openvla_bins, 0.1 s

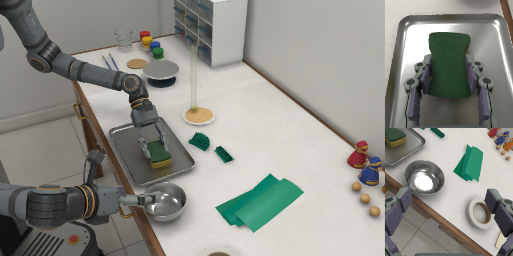R -116 147 856, 60 3 80, 80 2 -61, 106. L -114 73 1210, 34 93 -15, -90 27 -36, 47. Camera 825, 0 -79 -61

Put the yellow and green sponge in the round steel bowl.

128 128 128 128 128 128 255 117 118 141 128 128 128 108
